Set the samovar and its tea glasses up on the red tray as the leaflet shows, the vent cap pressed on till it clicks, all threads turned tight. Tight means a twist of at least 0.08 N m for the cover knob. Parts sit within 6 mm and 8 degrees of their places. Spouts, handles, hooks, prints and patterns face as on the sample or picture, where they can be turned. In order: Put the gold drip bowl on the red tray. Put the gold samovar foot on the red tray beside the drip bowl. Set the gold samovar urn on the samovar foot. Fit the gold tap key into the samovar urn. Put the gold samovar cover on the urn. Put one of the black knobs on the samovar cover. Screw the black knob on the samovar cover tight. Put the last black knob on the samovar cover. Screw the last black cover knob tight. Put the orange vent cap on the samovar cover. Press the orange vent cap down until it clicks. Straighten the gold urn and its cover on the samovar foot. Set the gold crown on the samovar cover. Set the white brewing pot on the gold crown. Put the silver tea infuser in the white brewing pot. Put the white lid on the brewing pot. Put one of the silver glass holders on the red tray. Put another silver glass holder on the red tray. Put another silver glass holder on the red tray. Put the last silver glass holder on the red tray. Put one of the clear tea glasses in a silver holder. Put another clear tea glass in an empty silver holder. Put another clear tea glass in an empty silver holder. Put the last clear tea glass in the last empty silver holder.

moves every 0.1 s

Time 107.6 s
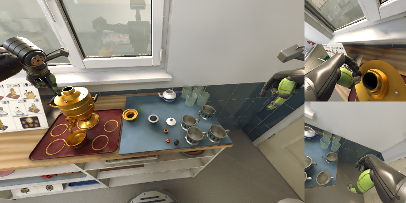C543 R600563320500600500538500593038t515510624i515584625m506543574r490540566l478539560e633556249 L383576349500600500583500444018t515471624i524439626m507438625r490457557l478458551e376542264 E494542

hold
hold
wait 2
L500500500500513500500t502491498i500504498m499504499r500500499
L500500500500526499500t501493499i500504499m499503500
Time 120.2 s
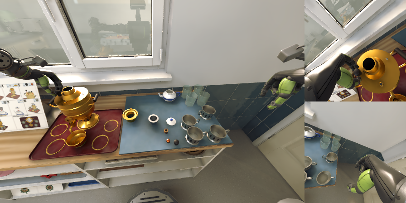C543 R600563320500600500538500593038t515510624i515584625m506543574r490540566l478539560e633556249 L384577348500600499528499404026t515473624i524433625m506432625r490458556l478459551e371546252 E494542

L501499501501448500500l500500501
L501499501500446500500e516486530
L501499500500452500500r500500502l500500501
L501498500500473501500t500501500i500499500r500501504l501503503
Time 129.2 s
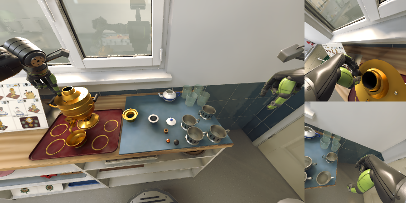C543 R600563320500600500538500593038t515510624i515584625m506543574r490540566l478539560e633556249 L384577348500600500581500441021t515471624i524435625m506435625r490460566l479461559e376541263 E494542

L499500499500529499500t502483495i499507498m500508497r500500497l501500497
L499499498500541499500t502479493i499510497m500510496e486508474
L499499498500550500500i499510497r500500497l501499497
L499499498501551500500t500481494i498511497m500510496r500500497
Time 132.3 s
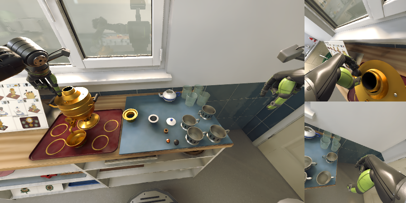C543 R600563320500600500538500593038t515510624i515584625m506543574r490540566l478539560e633556249 L384577348500600500586500449025t515473624i524433625m506433625r490460566l479461559e377540264 E494542

L499500499500502500500i500504500m500505500
L499500498500503500500t500497500i500504500
L499499498500505500500t500499500i500501500
L499499499500515500500t501490497i499505498m500506497r500499498l500500498
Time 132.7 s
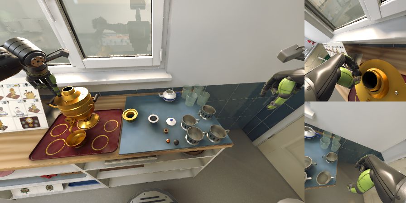C543 R600563320500600500538500593038t515510624i515584625m506543574r490540566l478539560e633556249 L384577348500600500582500443021t516471624i524436625m506436626r490460566l479461559e377540263 E494542

L499500499500527499500t501485496i498507498m500508497r500500497
L499500498500540499500t500487496i499505498m500506497r500500497l501500497
L499499498500549499500t500486496i499506498m499507497r500500497
L499499499500551500500t500485496i499508498m499508497r500500497l501499498e491509481
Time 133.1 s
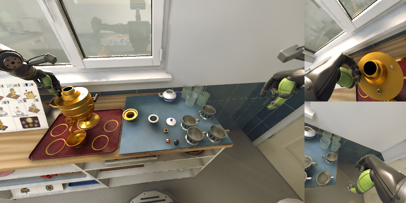C543 R600563320500600500538500593038t515510624i515584625m506543574r490540566l478539560e633556249 L384577348500600499534499406018t516469624i524436625m506437625r490460562l479461556e372545254 E494542

L499499499501549500500t500484495i499509498r500500497l501500498
L499499499501545499500r500500497l500500498
L499499500500540499500t499486496i499508498l500500498
L499499500500531500500t499487496i499507498m500507498r500499497l500500498
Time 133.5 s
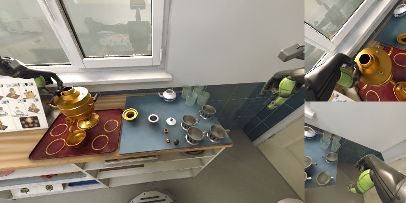C543 R600562320500600500538500593038t515510624i515584625m506543574r490540566l478539560e633556249 L383577348500600499472499404018t516470624i524437625m506437625r490460559l479460554e371547253 E494542

L500499500501516500500t499488496l500499498
L500499499501505500500t499489497i499506498m500506498
Li499505499r499499499l500499499
Lt500490497i499504499m500505498l500499499
Lt500494498i499503499m500503499r500499500
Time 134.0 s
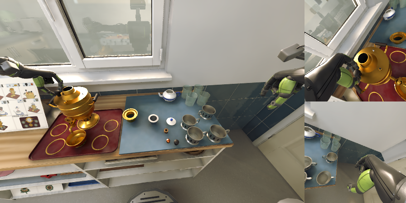C543 R600563320500600500538500593038t515510624i515584625m506543574r490540566l478539560e633556249 L383577348500600500463500407018t515470624i524437625m506437625r490459557l478459551e371548254 E494542

L500499499499499500500t500499500i500501500m500501500r501500500l500501500
L501499499499496500500t500502500i500499500m500498500l500501501
L501500499500491500500t500504500i500496500m500496500r500501500
L500500499500482500500e498494494
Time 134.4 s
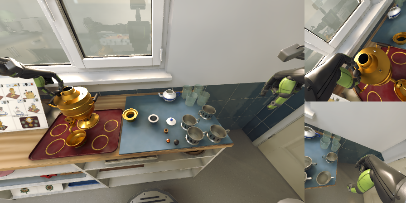C543 R600563320500600500538500593038t515510624i515584625m506543574r490540566l478539560e633556249 L384577347500600499473499404025t515473624i524434625m506434625r491459557l478459552e371548253 E494542

L500499499500468500500t500501500i500498500
L501498499500457500500i500499500m500499500r500501502l501500502
L501499500500452500500t500501500m500499500r500501506l500500502
L501499501500451500500t500501500l501501505
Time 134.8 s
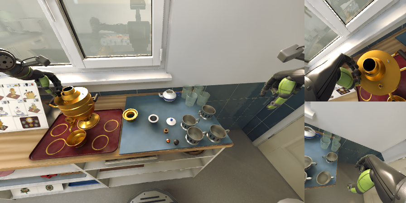C543 R600563320500600500538500593038t515510624i515584625m506543574r490540566l478539560e633556249 L384577348501600499535499406027t515474624i524432625m506432626r491460561l478460554e371545252 E494542

L502499501500448500500
L501499500500444501500r500500502l500500503e518484532
L501498500500457501500r500500502l500500502
L501498500500480501500
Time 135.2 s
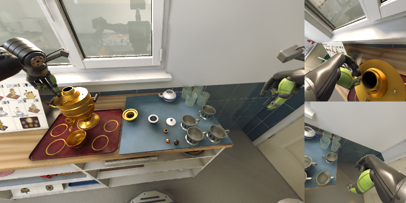C543 R600563320500600500538500593038t515510624i515584625m506543574r490540566l478539560e632556248 L384577348500600500585500448028t515475624i524432625m506432626r491460564l479460558e376540263 E494542

L499500499500495500500r500500502
L499500498l500500501
hold
Li500501500m500502500
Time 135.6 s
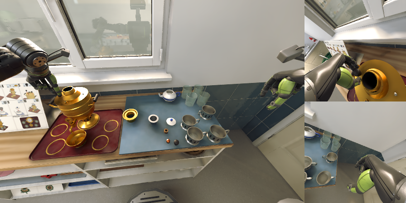C543 R600563320500600500538500593038t515510624i515584625m506543574r490540566l478539560e633556249 L384577348500600500586500449028t515475624i524432625m506432626r491460566l478460559e377540264 E494542

Lt500496501i500505500m500505500
L500499500499501500500m500505500
L500499500499503500500t500496500i500501500m500501500
L500499499500504500500t500498499i500501499m500501499
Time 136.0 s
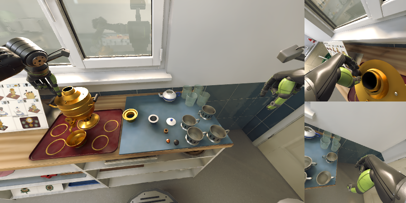C543 R600563320500600500538500593038t515510624i515584625m506543574r490540566l478539560e633556249 L384577348500600499585499447021t515471625i524435626m506435626r491460566l478460559e377540264 E494542

L500499499500512500500t501494498i499503499m500504498r500499498l500500499
L500499499500525500500t501490497i499506499m500507498r500500497l501500497
L499499499500537500500t501485496i499508498m500508497
L499499498500547499500i499508498m500508497r500500497l501499497
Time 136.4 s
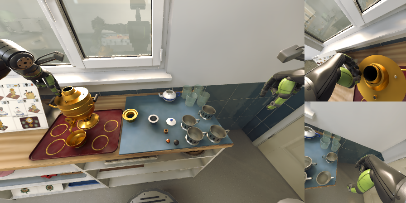C543 R600563320500600500538500593038t515510624i515584625m506543574r490540566l478539560e633556249 L384577348500600499555499417018t516470624i524436625m506437625r491460563l479460557e373543258 E494542

L499499498500551499500t500485496i499509498m500508497r500500497e489509477
L499499499501550499500t500487496i499508498l500500498
L499499499501547499500t500488497i499507498m500507498r500500497l500500498
L499499499501541500500t499489497i499506498m500506498l500500498
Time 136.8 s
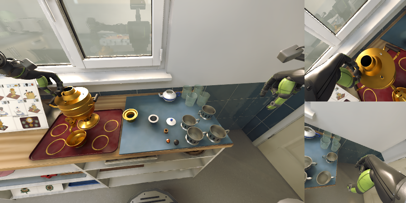C543 R600563320500600500538500593038t515510624i515584625m506543574r490540566l478539560e633556249 L384577348500600499487499401018t516470624i524437625m506437625r491460559l479460554e371546252 E494542

L500499500501533500500t499491497i499505498m500505498r499499497l500500498
L500499500500519500500l500499498
L500499499500507500500t499492498i499504499m500504498
Lr500499499l500499499
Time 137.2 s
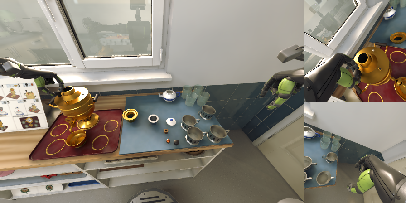C543 R600563320500600500538500593038t515510624i515584625m506543574r490540566l478539560e633556249 L384577348500600500464500407019t515470624i524437625m506437625r490459557l478459552e371548254 E494542

Lt500490497i499505499m500505498r500498499l500499499
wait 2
Lt500496499i500502499m500502499
L500499499500499500500t500501500i500499500m500499500r500501500
L500499500500495500500t500502500i500497500m500498500
L500499500500490500500t500504500i500496500m500496500
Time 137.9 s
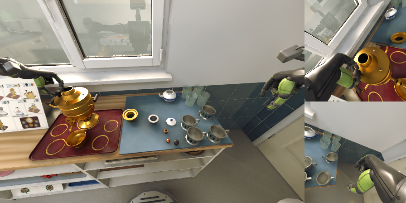C543 R600563320500600500538500593038t515510624i515584625m506543574r490540566l478539560e633556249 L384577348500600500467500406022t515472624i524435625m506435625r490459556l478458551e371548254 E494542

L500499499500478500500m500497500
L500499499500464500500t500501500r500500502l500501501e498493491
L501499499500455500500m500499500r500500504l500502503
L501498500500452500500r500499505l501502506
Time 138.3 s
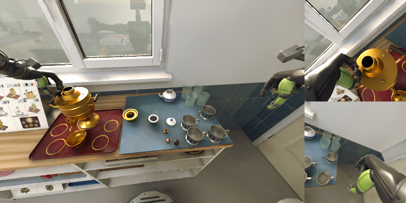C543 R600563320500600500538500593038t515510624i515584625m506543574r490540566l478539560e633556249 L384577348500600499514499401027t515474624i524432625m506432625r490459558l478459552e371545251 E494542

L501499500500450500500r500501505l500501504
L501499501500446500500t500501500r500501505l500500502e514486526
L501499501500446501500r500502503l500500502
L501498500500463501500r500500502
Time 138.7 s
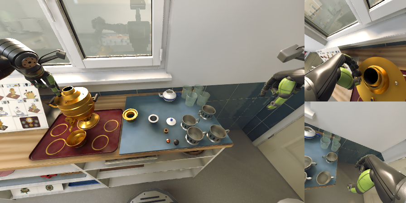C543 R600563320500600500538500593038t515510624i515584625m506543574r490540566l478539560e633556249 L384577348500600500579500438028t515475624i524432625m506432625r490460564l478460557e376540261 E494542

Lr500500502
L499500499500497500500l500500501
hold
hold
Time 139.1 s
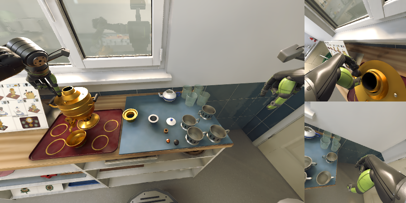C543 R600563320500600500538500593038t515510624i515584625m506543574r490540566l478539560e633556249 L384577348500600500586500449028t515475624i524432625m506432625r490460566l478460559e377540264 E494542

L501500499499501500500t500496500i500505500m500505500l501501501
L501500499499502500500
L500499499500503500500
L500499499500506500500t500497501i500502500m500499500
